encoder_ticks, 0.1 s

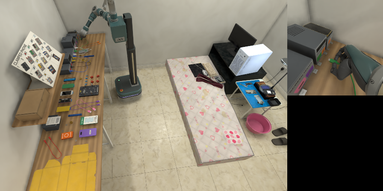R joints 88 67 -124 96 -143 74 -21, 515 -485 30, 39 -12 -91, -14 -99 7, 2, tips 19 34 106, 19 58 108, 6 45 62, -10 43 55, -22 43 50. Torso joints 704. Base. Camera 189 1653 1305, -16 -58 -80, -96 27 -1
3045,2808,635,3142,421,2895,1805,2,19,34,106,19,58,108,6,45,62,-10,43,55,-22,43,50,704,0,0,2048

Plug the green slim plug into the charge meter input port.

3045,2808,635,3142,421,2896,1805,0,19,43,101,20,50,103,6,45,63,-10,43,55,-22,43,50,704,0,0,2048
